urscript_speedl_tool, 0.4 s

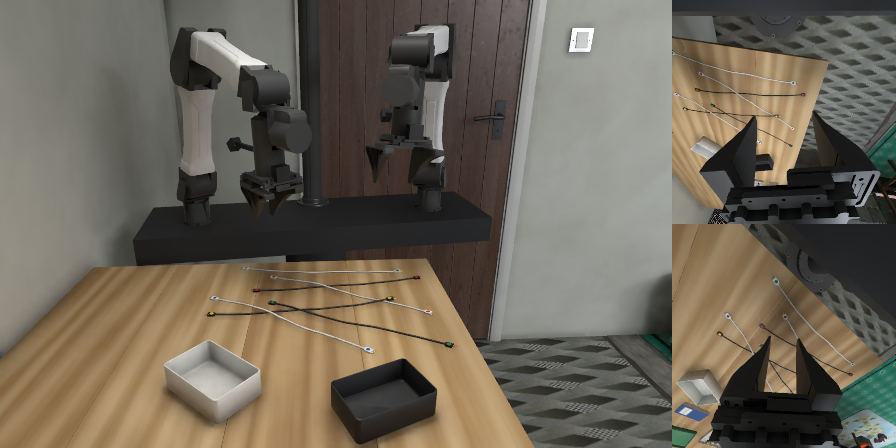R -149 300 894, 2 100 3, 80 -3 60, 35. L 117 243 941, -6 99 -11, 96 9 27, 75. Camera 1249, 0 34 94, 100 0 0

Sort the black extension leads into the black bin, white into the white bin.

speedl(in_tool([-0.004, 0.056, 0.173, 0.05, -0.01, -1.38]), a=5) # right
rq_move(177) # right
speedl(in_tool([-0.157, 0.202, 0.002, 0.03, -0.33, -0.15]), a=5) # left
rq_move(0) # left
